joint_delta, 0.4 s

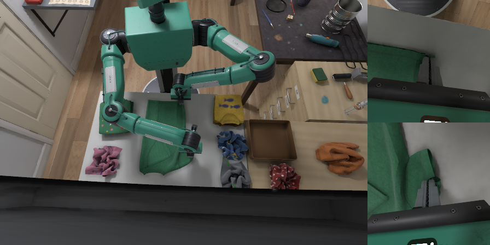R joints 85 3 -85 67 -97 92 -106, 655 74 25, 0 0 -100, 18 98 0, 3. L joints 110 24 -115 135 92 -66 96, 349 69 21, 0 0 -100, 18 98 0, 2. Torso joints 480. Base. Camera 857 22 970, -37 4 -93, 14 99 -1

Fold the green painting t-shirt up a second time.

R516542522549519509507502 L514474515488534476504502 B500500500
